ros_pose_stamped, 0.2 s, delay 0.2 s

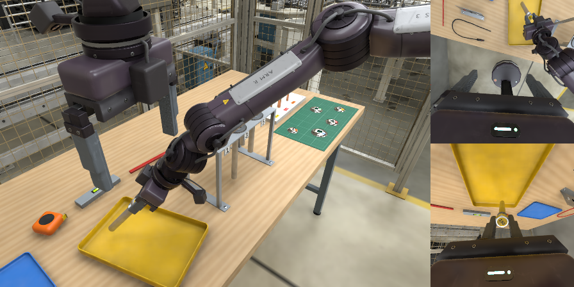R 712 -5 153, 61 21 -77, -33 94 0, 26. L 531 117 457, 0 0 -100, 0 -100 0, 110. Camera 311 315 663, 41 -71 -58, -87 -49 -2
right_pose: {position: {x: 0.7123, y: -0.0051, z: 0.1530}, orientation: {x: -0.156, y: 0.927, z: 0.056, w: 0.337}}
right_gripper: {position: 0.0264}
left_pose: {position: {x: 0.5307, y: 0.1172, z: 0.4571}, orientation: {x: -1.000, y: 0.000, z: 0.000, w: 0.000}}
left_gripper: {position: 0.1100}

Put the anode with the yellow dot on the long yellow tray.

right_pose: {position: {x: 0.7083, y: -0.0057, z: 0.1380}, orientation: {x: -0.156, y: 0.927, z: 0.057, w: 0.338}}
right_gripper: {position: 0.0011}
left_pose: {position: {x: 0.5306, y: 0.1173, z: 0.4571}, orientation: {x: -1.000, y: 0.000, z: 0.000, w: 0.000}}
